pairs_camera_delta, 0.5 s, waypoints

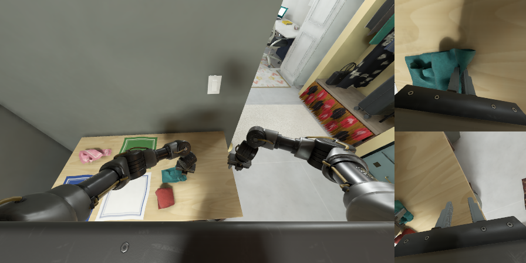R 211 210 761, -7 60 80, 98 21 -7, 36. L -84 257 851, -17 53 83, 98 21 7, 7. Base. Head 0 52. Camera 1632, 0 -62 -79

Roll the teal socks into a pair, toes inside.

R: position x=+0 y=+0 z=+1 rotation rx=+0.0 ry=+0.7 rz=+0.6 | L: position x=-8 y=+5 z=+4 rotation rx=-0.2 ry=+0.4 rz=-0.2 grip=-1 | base forward=+0 left=+0 turn_left=+0.0
